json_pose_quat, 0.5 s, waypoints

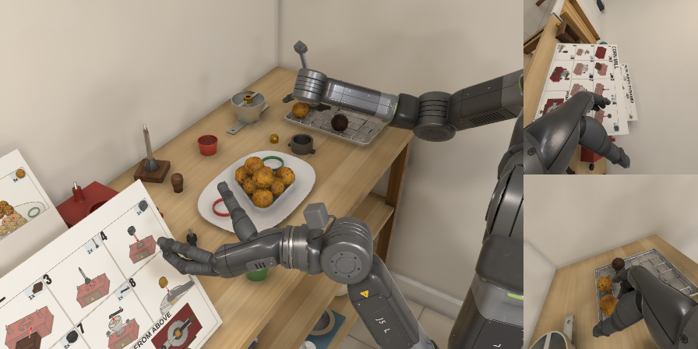R 635 -308 84, 71 -29 -64, -48 -87 -13, 62, tips 15 -6 125, 15 99 126, 6 43 74, -10 40 66, -22 39 60. L 433 387 270, 97 -20 14, -24 -90 37, 96, tips 15 12 123, 21 -106 124, 4 -106 125, -13 -107 122, -28 -104 102. Base. Camera 45 801 772, 44 -66 -61, -84 -54 -1
{"right": {"position": [0.635, -0.308, 0.084], "rotation": [0.047, 0.871, -0.251, 0.420], "gripper": 0.062, "thumb": [0.015, -0.006, 0.125], "index": [0.015, 0.099, 0.126], "middle": [0.006, 0.043, 0.074], "ring": [-0.010, 0.040, 0.066], "little": [-0.022, 0.039, 0.060]}, "left": {"position": [0.433, 0.387, 0.270], "rotation": [0.221, 0.652, 0.059, 0.723], "gripper": 0.096, "thumb": [0.015, 0.012, 0.123], "index": [0.021, -0.106, 0.124], "middle": [0.004, -0.106, 0.125], "ring": [-0.013, -0.107, 0.122], "little": [-0.028, -0.104, 0.102]}, "base": [0.000, 0.000, 0.000]}

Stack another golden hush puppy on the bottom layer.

{"right": {"position": [0.638, -0.316, 0.078], "rotation": [0.047, 0.871, -0.250, 0.421], "index": [0.015, 0.100, 0.126]}}
